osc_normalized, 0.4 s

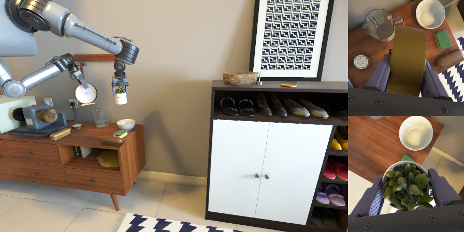R 530 -208 335, 26 28 -92, 73 -69 0, 74. L 523 90 372, 36 -19 -91, -48 -88 0, 48. Base. Camera -522 -982 573, 89 32 -31, 34 -94 -1

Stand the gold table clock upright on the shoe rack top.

[0.067, -0.479, 0.360, 0.002, 0.000, -0.364, -0.37, 0.195, -0.141, 0.347, -0.007, 0.005, -0.098, 0.18, 0.000, 0.000, 0.000]
